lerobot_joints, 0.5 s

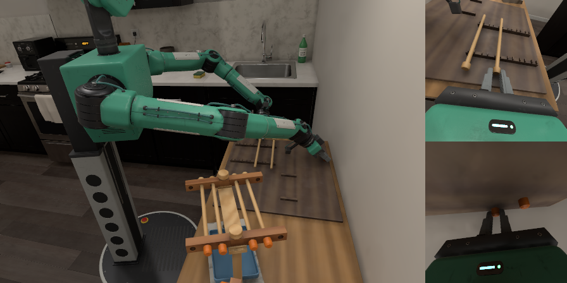R joints 78 2 -113 42 52 -38 72, 883 -43 848, 71 0 -71, 0 100 0, 17. L joints 82 34 -123 64 -10 62 -118, 635 164 848, -23 -82 -53, -96 26 0, 17. Torso joints 679. Base. Camera 427 -956 1504, -3 86 -51, 100 -2 -8
{"right_j1.pos": 78.1, "right_j2.pos": 2.4, "right_j3.pos": -112.8, "right_j4.pos": 42.3, "right_j5.pos": 51.6, "right_j6.pos": -38.2, "right_j7.pos": 71.6, "right_grip.pos": 15, "left_j1.pos": 81.6, "left_j2.pos": 34.1, "left_j3.pos": -122.6, "left_j4.pos": 64.4, "left_j5.pos": -9.6, "left_j6.pos": 61.7, "left_j7.pos": -117.6, "left_grip.pos": 15, "t1.pos": 679.4, "forward.pos": 0.0, "left.pos": 0.0, "turn_left.pos": 0.0}

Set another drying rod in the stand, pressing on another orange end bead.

{"right_j1.pos": 84.6, "right_j2.pos": 11.0, "right_j3.pos": -112.2, "right_j4.pos": 58.1, "right_j5.pos": 55.9, "right_j6.pos": -47.2, "right_j7.pos": 75.5, "right_grip.pos": 0, "left_j1.pos": 87.6, "left_j2.pos": 37.8, "left_j3.pos": -124.9, "left_j4.pos": 77.5, "left_j5.pos": -9.1, "left_j6.pos": 53.1, "left_j7.pos": -113.5, "left_grip.pos": 0, "t1.pos": 680.2, "forward.pos": -0.2, "left.pos": 0.0, "turn_left.pos": 0.0}
